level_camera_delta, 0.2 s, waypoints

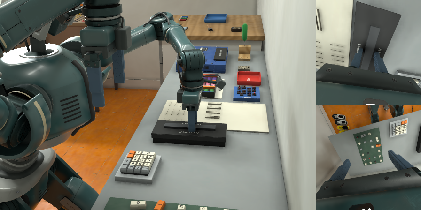R -101 250 680, 0 100 0, 22 0 98, 110. L 87 530 1079, 1 100 0, -20 0 -98, 33. Base. Camera 577, -2 39 92, 100 4 0

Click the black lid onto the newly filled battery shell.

R500500500 L499440500499500500542 B500500500
